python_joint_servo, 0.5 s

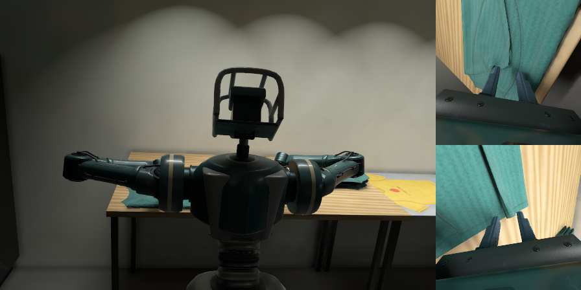R joints 96 55 -106 107 -126 58 -25, 573 -250 50, 63 0 -78, 78 0 63, 33. L joints 97 75 -109 140 -136 67 -14, 422 264 50, 63 0 -78, -78 -1 -63, 32. Torso joints 321. Base. Camera -1013 196 695, 95 -11 -28, -9 -99 7
right.servo_j([1.674, 0.954, -1.842, 1.868, -2.191, 1.005, -0.428])
right.gripper.move(0.033)
left.servo_j([1.698, 1.308, -1.898, 2.437, -2.367, 1.178, -0.243])
left.gripper.move(0.032)
torso.move(0.321)
base.move(0.000, 0.000, 0.000)

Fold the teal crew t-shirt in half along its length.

right.servo_j([1.826, 0.825, -1.842, 1.683, -1.694, 1.231, -0.690])
right.gripper.move(0.036)
left.servo_j([1.878, 1.221, -1.812, 2.289, -1.784, 1.370, -0.466])
left.gripper.move(0.036)
